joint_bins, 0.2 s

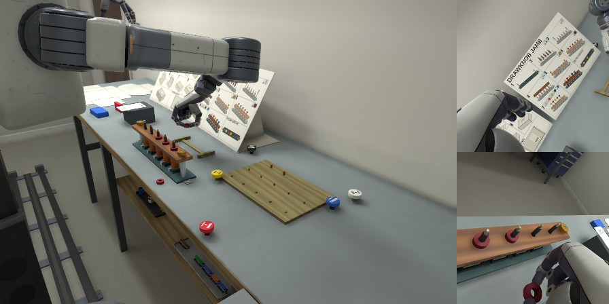R joints 79 28 -99 85 118 -59 -73, 494 -28 108, 1 0 -100, -45 89 0, 9, tips 18 30 107, 18 63 108, 7 45 63, -10 43 56, -22 42 51. L joints 95 74 -64 96 105 -85 -14, 511 377 432, 0 0 -100, -77 64 0, 96, tips 15 12 123, 21 -106 124, 4 -106 125, -13 -107 122, -28 -104 102. Torso joints 805. Base. Camera -201 -862 509, 67 61 -42, 68 -74 -1

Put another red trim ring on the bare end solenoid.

132 107 128 121 134 117 118 0 128 128 128 128 128 128 128 128 128 128 128 128 128 128 128 128 128 128 128 128 128 128 255 128 128 128 128 128 128 128 128 128 128 128 128 128 128 128 129 128 128 128
